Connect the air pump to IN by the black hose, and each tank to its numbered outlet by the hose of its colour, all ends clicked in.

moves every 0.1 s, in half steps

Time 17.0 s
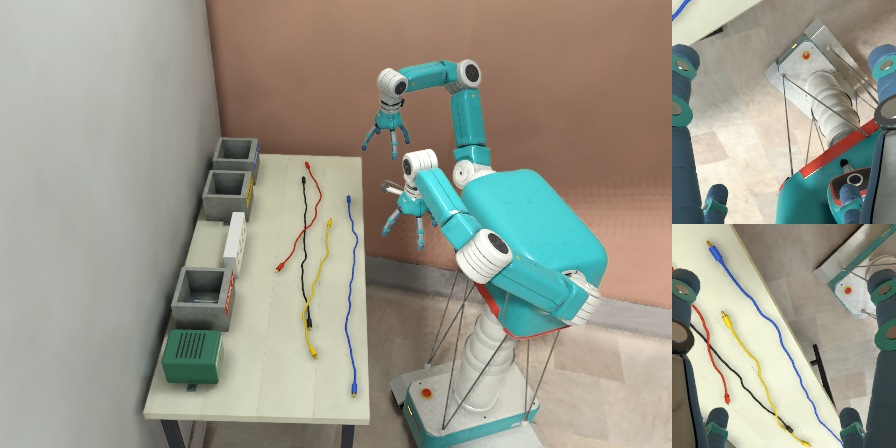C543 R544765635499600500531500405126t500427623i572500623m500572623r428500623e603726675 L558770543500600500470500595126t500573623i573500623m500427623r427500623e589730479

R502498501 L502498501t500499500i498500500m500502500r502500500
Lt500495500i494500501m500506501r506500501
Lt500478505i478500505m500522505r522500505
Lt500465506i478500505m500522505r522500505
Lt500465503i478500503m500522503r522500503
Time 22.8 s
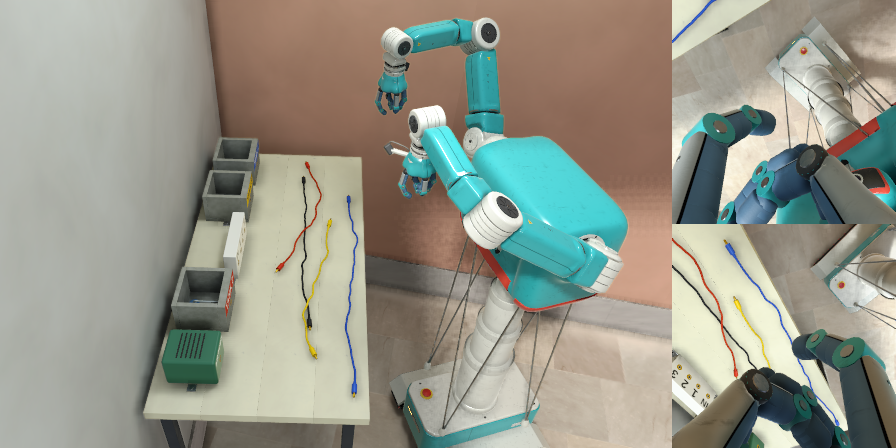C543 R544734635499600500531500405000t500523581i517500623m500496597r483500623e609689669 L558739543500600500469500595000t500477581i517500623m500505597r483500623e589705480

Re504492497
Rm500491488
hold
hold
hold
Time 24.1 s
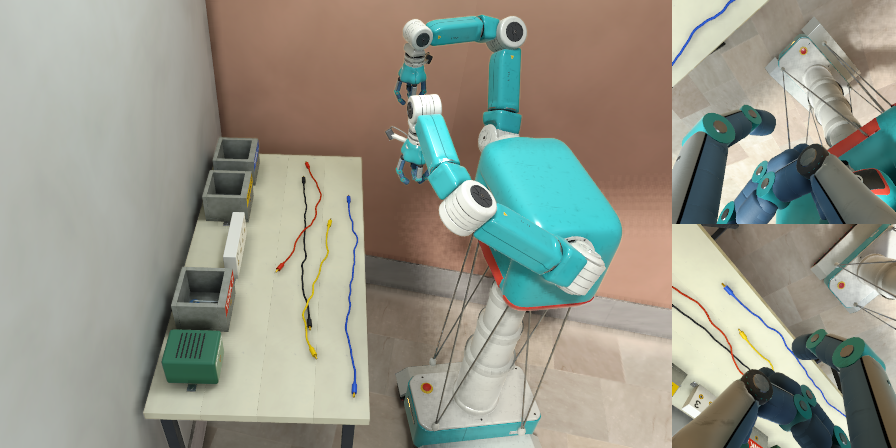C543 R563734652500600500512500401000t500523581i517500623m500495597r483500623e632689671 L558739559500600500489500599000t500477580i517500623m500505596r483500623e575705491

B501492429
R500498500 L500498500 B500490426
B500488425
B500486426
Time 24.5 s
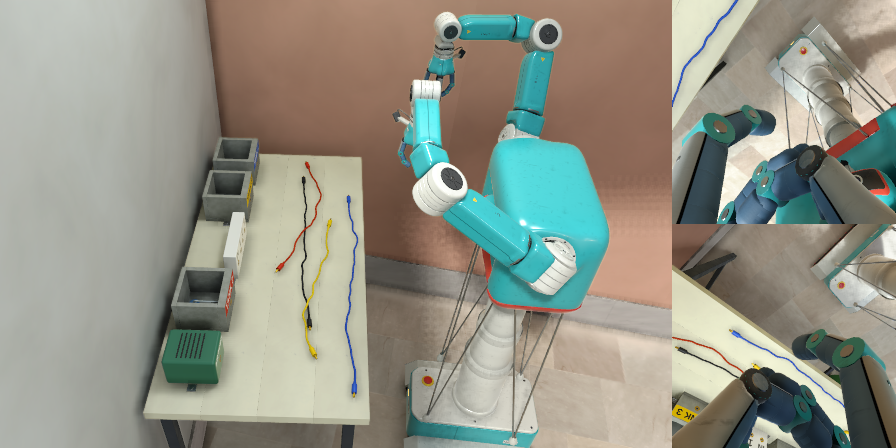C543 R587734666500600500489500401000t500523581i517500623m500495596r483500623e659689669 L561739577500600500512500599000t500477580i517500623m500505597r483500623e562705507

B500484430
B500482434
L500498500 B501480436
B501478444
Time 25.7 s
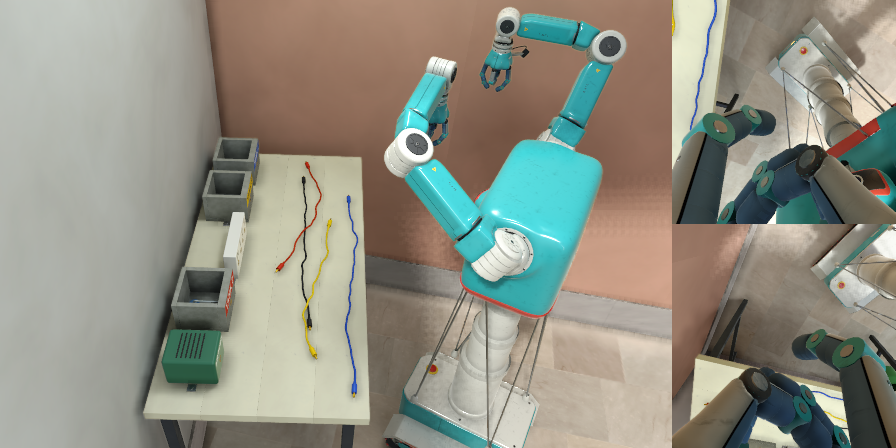C543 R629734677499600501453500412000t500523580i517500623m500495596r483500623e696688655 L572738604499600500547500588000t500477580i517500623m500505597r483500623e546705539

B544474539
L486502502 B553475548
R496498500 B559477554
B563479556
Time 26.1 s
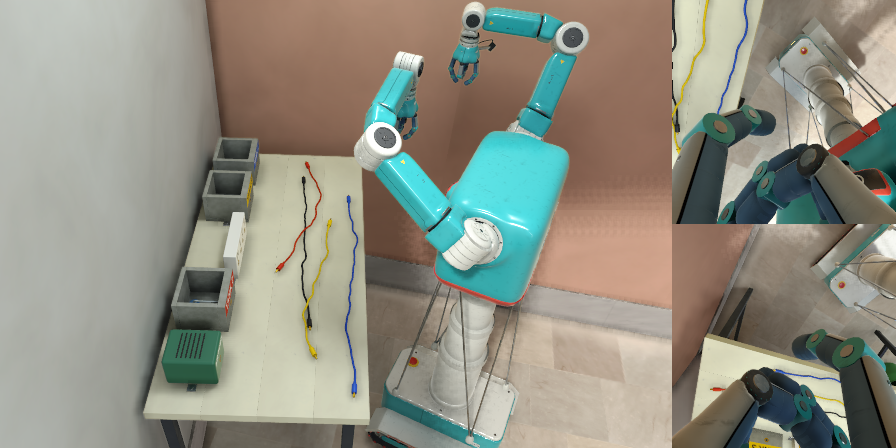C543 R602734687500600501458500409000t500523581i517500623m500495597r483500623e671688667 L549739611500600500543500590000t500477580i517500623m500506596r483500623e528705544

R501496498 B565481556
B562483555
L498498499 B556485554
B549486549
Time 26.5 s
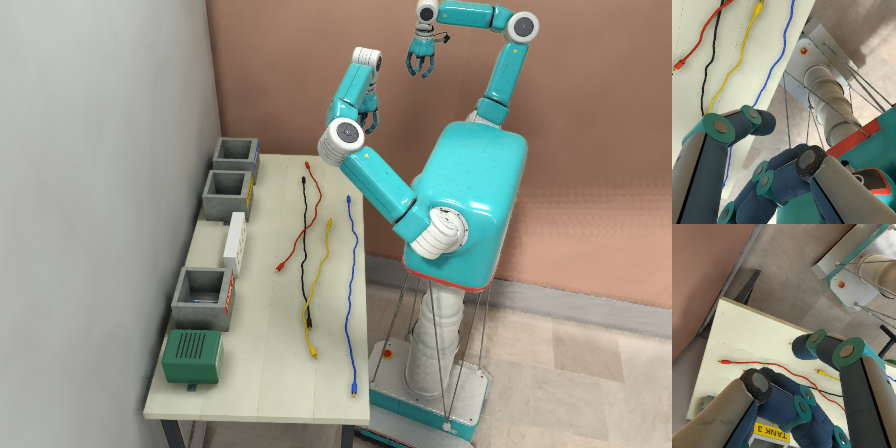C543 R568735696500600500465500406000t500523580i517500623m500495596r483500623e640688681 L521739616500600500535500594000t500477580i517500623m500505597r483500623e507705547

B539487543
B527488537
B515489532
hold
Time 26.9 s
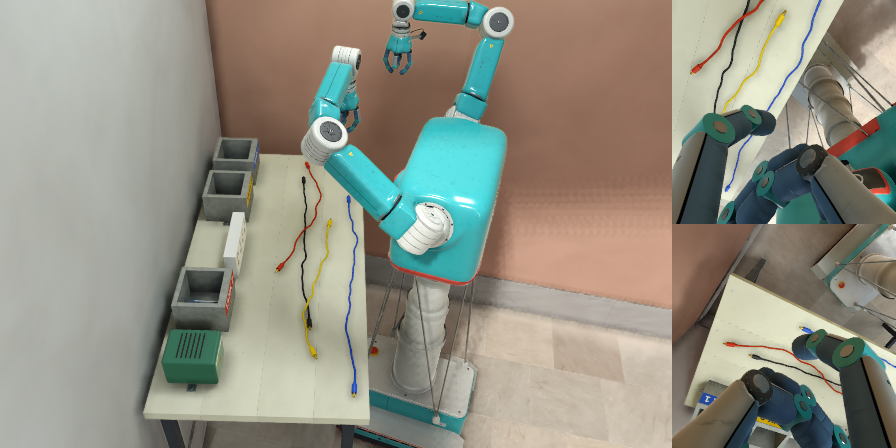C543 R551734698500600500471500404000t500523580i517500623m500495597r483500623e624688688 L510739615500600500530500596000t500477580i517500623m500506596r483500623e499705546

hold
R504498500
Lm500508487
hold
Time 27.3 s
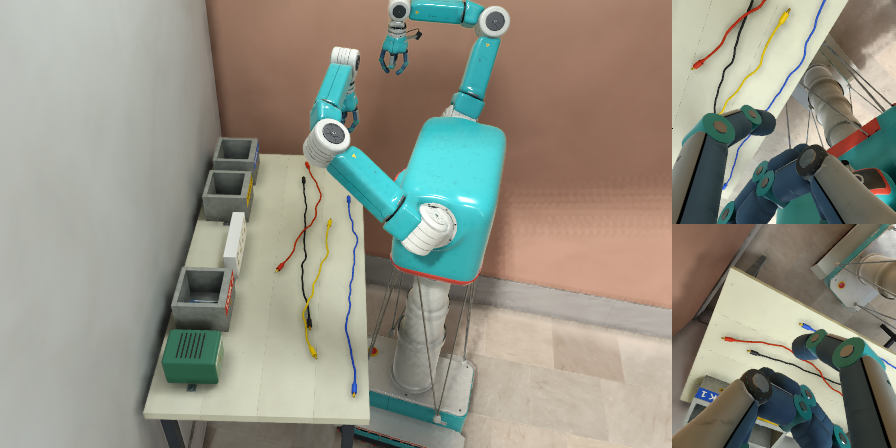C543 R550734698500600501473500404000t500523580i517500623m500495597r483500623e621688689 L509739614500600500528500596000t500477580i517500623m500506596r483500623e499705545

hold
hold
hold
hold
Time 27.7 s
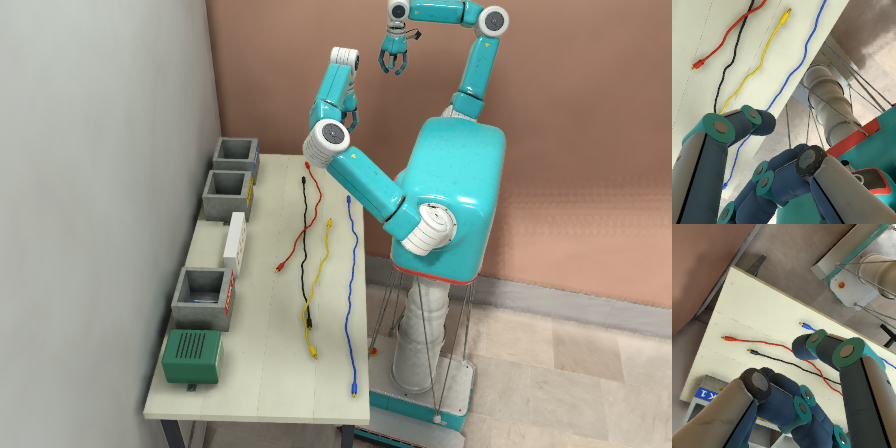C543 R549734698500600501473500404000t500523580i517500623m500494596r483500623e621688689 L509739614500600500528500596000t500477580i517500623m500506596r483500623e499705545

B500500501
B500500510
B501500522
B502501529
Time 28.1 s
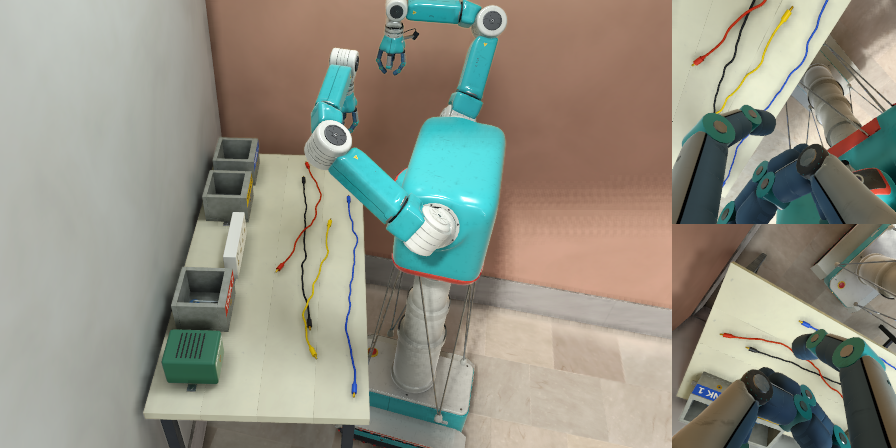C543 R546734697499600500476500403000t500523580i517500623m500495597r483500623e618688690 L509739612500600500525500597000t500477580i517500623m500506596r483500623e501705542

B502501522
hold
hold
hold
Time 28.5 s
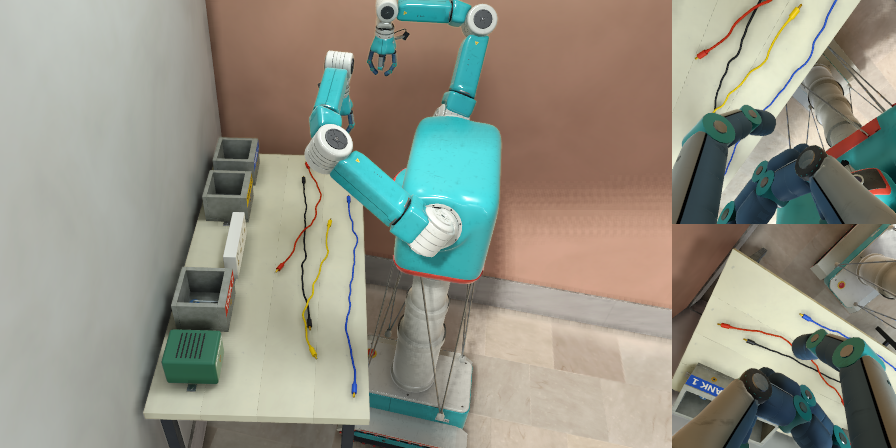C543 R540734695500600500480500402000t500523580i517500623m500495596r483500623e613688692 L506739609500600500521500598000t500477580i517500623m500505596r483500623e502705539

hold
hold
hold
hold
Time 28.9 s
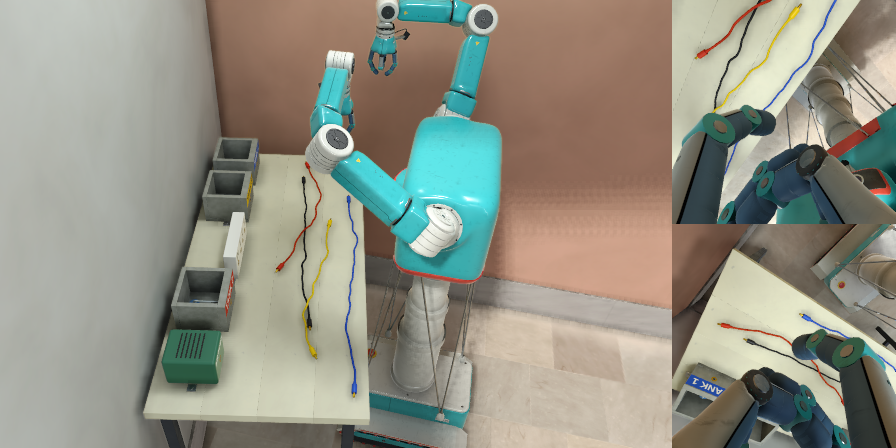C543 R540734695500600500480500402000t500523580i517500623m500495597r483500623e613688692 L506739609500600500521500598000t500477580i517500623m500506596r483500623e502705539

hold
hold
hold
B500500500
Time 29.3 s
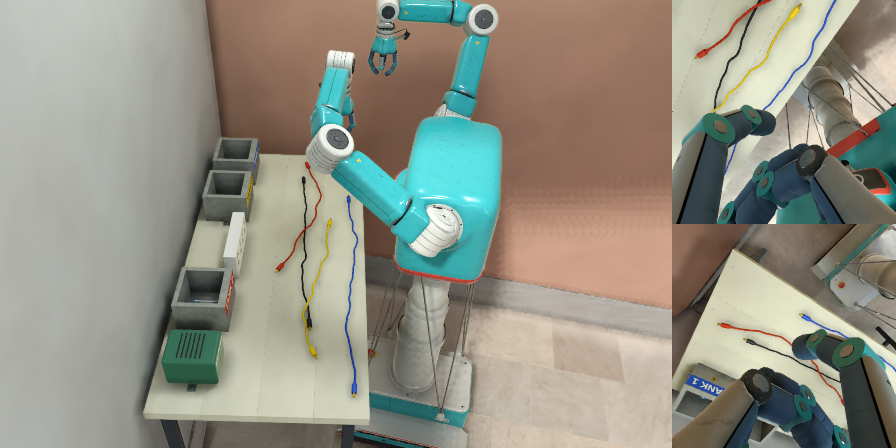C543 R541734695500600500480500402000t500523580i517500623m500495597r483500623e613688692 L507739609500600500521500598000t500477580i517500623m500506596r483500623e502705539

L504500502501502498500
L508502506504502497500
L512506511505504494500e498502499
L517508515507508490500e499500497
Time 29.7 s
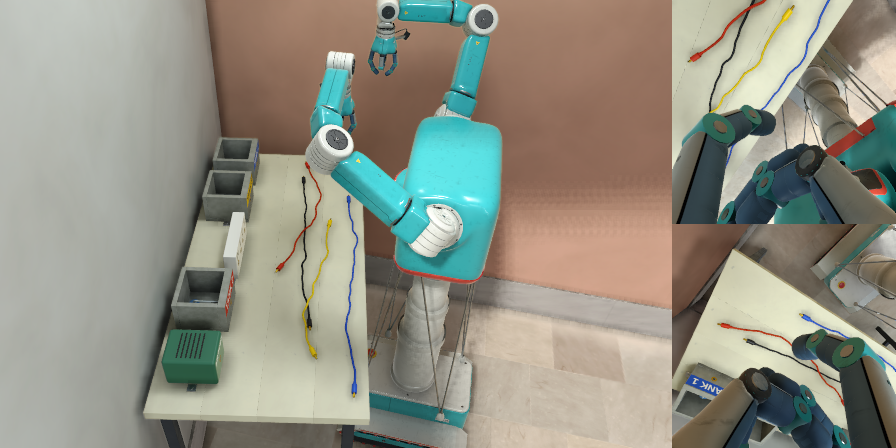C543 R541734695500600501480500402000t500523580i517500623m500494596r483500623e613688692 L508740610503600502523497597000t500477580i517500623m500506596r483500623e501705539

L522510518511510488500e497502496
L527512522514510485500e496506496
L531514527518510482500e495508497
L534514531520510479500e493508496
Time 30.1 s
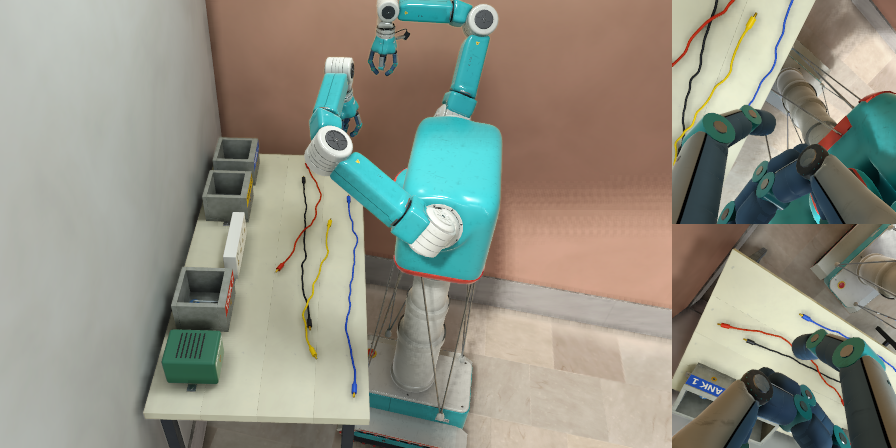C543 R541734695500600500480500402000t500523580i517500623m500495597r483500623e613688692 L514743616514598512529484594000t500477580i517500623m500506596r483500623e501706539

L538514535521510477500e494508495
L542512537523510476500e495508497
L543510540527510473500e492512494
L544504542531506471500e490512493
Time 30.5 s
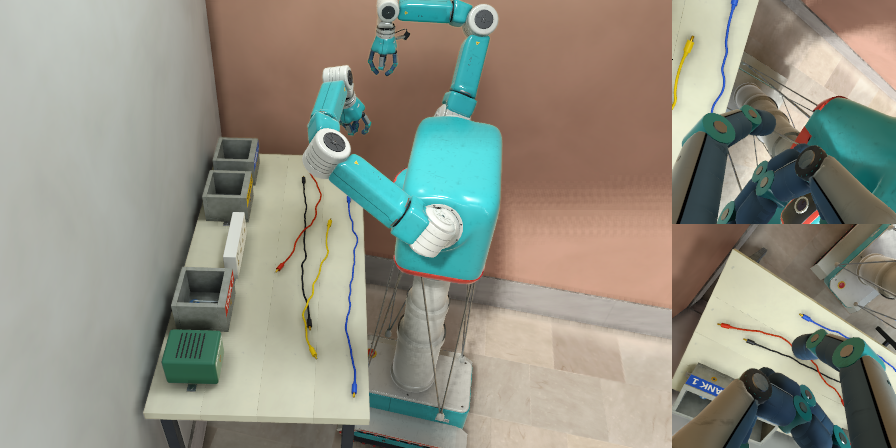C543 R541734695500600500480500402000t500523580i517500623m500494596r483500623e613688692 L523746624534590527531462587000t500477580i517500623m500506596r483500623e500708538

L541502543533502470500e490512493
L537498546533498470500e490514493
L530494547535494471500e491514495
L522490549535488471500e490514493
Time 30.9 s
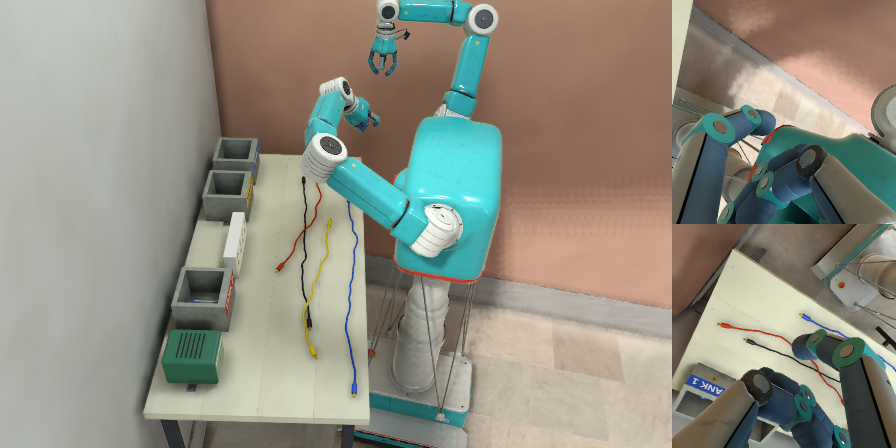C543 R541734695500600500480500402000t500523580i517500623m500495597r483500623e613688692 L531746635552571548519436574000t500477580i517500623m500506596r483500623e498711537

L509488549535482471500e490516493
L501488547536478473500e490516493
L493486546537474476500e489518490
L485480542539470481500e489516490
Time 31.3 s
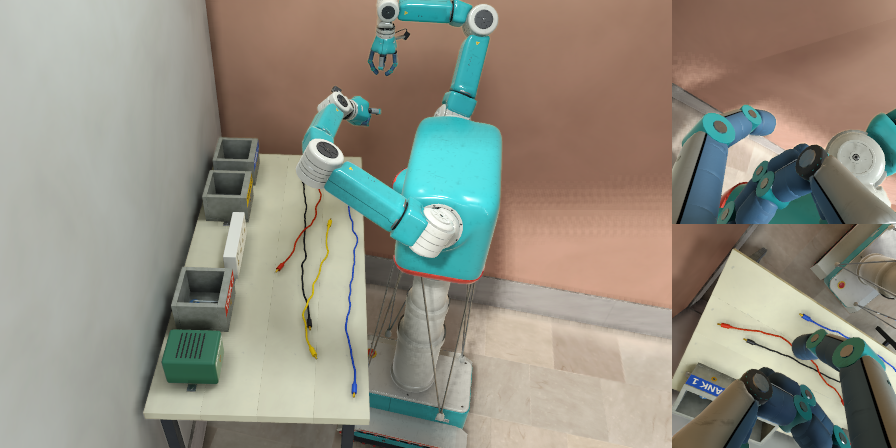C543 R541734695500600500480500402000t500523580i517500623m500494596r483500623e613688692 L532743646554543572493417555000t500477580i517500623m500506596r483500623e496714536

L480480535536466487500e488520489
L470486528531462491500e488522489
L460496522525460495500e489522490
Rm500492487 L448508514517454497500e489522490
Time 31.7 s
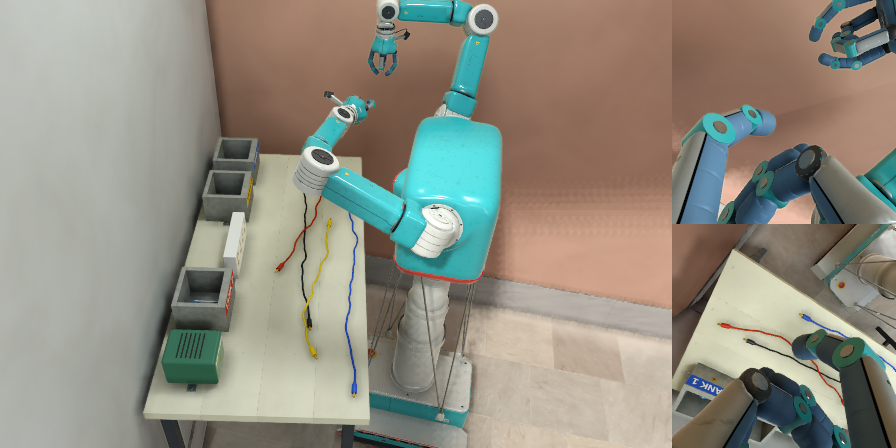C543 R541734695500600501480500402000t500523580i517500623m500494596r483500623e613688692 L525740653533521592475408530000t500477580i517500623m500506596r483500623e493718534

L440524503507450499500e489520490
L436542490497450505500e491518491
L436556476487450507500e491520491
L432568466478450507500e491524491
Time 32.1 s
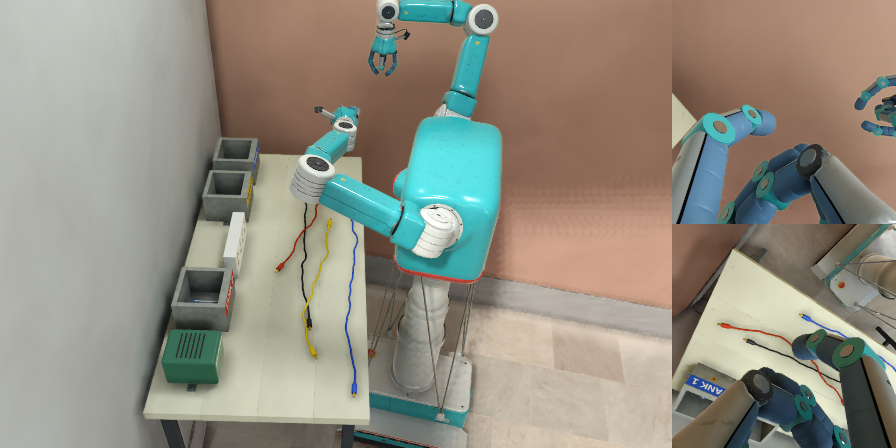C543 R541734695500600500480500402000t500523580i517500623m500495596r483500623e613688692 L510749652497522598469407520000t500477580i517500623m500506596r483500623e491722531

L418586463471444494500e490534497
L387614461470428471500e492550512
L369642454473412451500
L372662438476402441500
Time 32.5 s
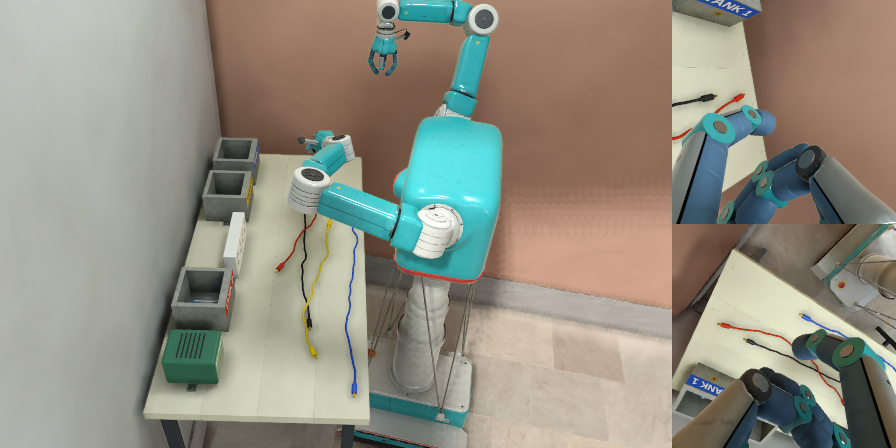C543 R541734695500600501480500402000t500523580i517500623m500494596r483500623e613688692 L485775642457547577441421515000t500477580i517500623m500506596r483500623e489733533

L399662420475400443500
L432656405473404451500
L460636397473408460500
L482602394474412467500e510542521
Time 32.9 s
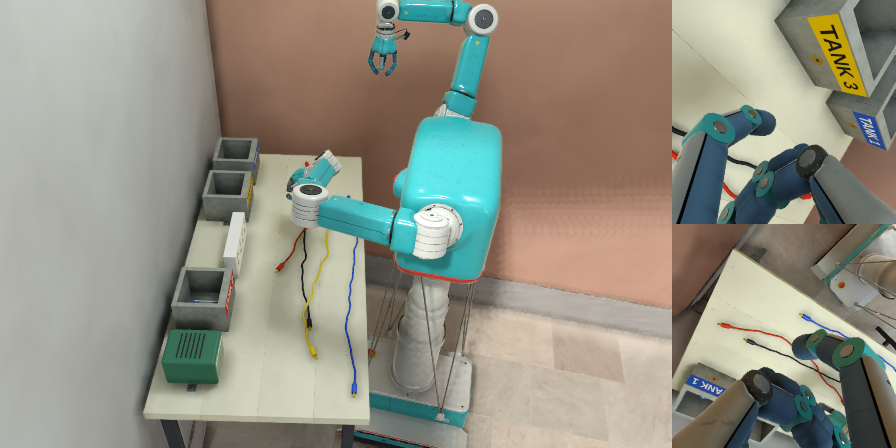C543 R541734695500600501480500402000t500523580i517500623m500495596r483500623e613688692 L468810621443578525419449473000t500477580i517500623m500506596r483500623e490750537

L494562396476420472500e506516514
L502526407477428479500e504500506
L507506420480436486500e503494508
L512498432480444490500e504492511
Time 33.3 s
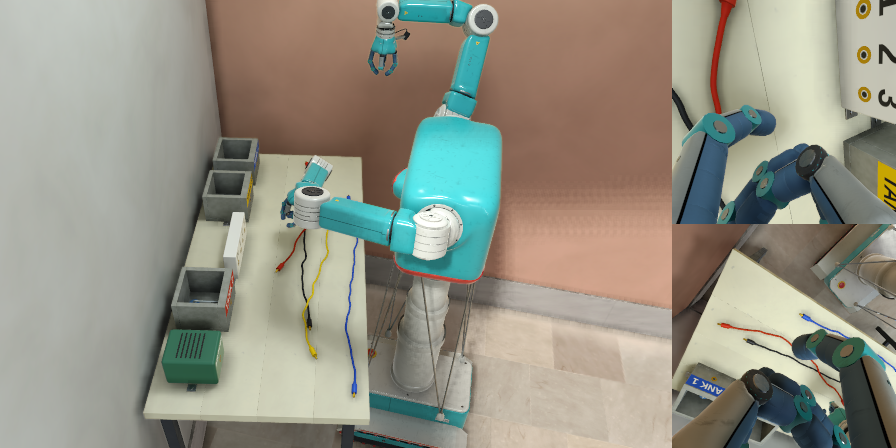C543 R541734695500600501480500402000t500523580i517500623m500495596r483500623e613688692 L468819599455587482435454439000t500477580i517500623m500506596r483500623e491751539

L514492442481452493500e503490504
L514490451485460495500e501496503
L514488460487466495500e501498503
L514488469488474496500e501496503
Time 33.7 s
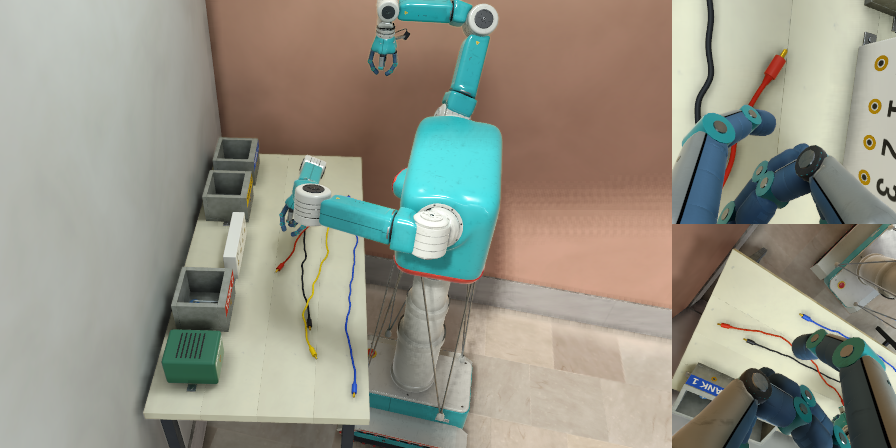C543 R541734695500600501480500402000t500523580i517500623m500494596r483500623e613688692 L471818587469586459455449427000t500477580i517500623m500506596r483500623e491750540

L511490479490480497500e502494501
L507492486495486497500
L504494493496494498500
L502496496
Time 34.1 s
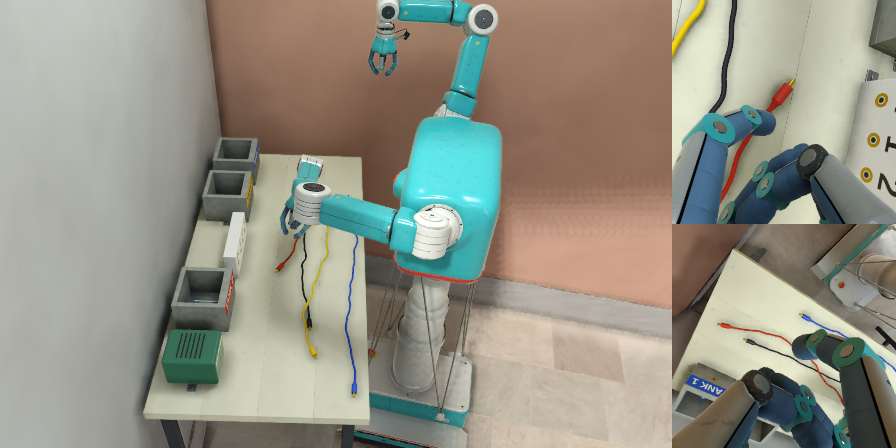C543 R541734695500600500480500402000t500523580i517500623m500495596r483500623e613688692 L473816584476584452462446425000t500477580i517500623m500506596r483500623e491749541

hold
hold
L500498500
hold
R496500498496498503500
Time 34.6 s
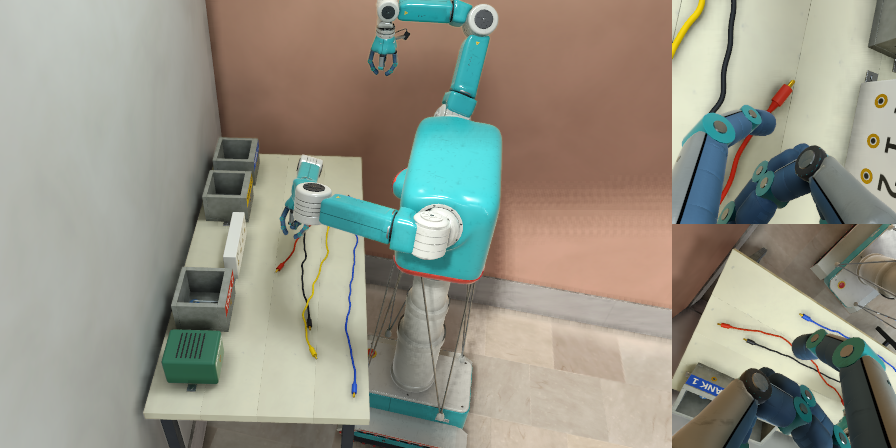C543 R540734695499600500480500402000t500524580i517500623m500494596r483500623e613688692 L473817584475584451462446425000t500477580i517500623m500506596r483500623e491749541

R491506495489496508500e502508510
R484510492482494513500e504514515
R474512489476492517500e502520523
R466514487470492523500e501526530
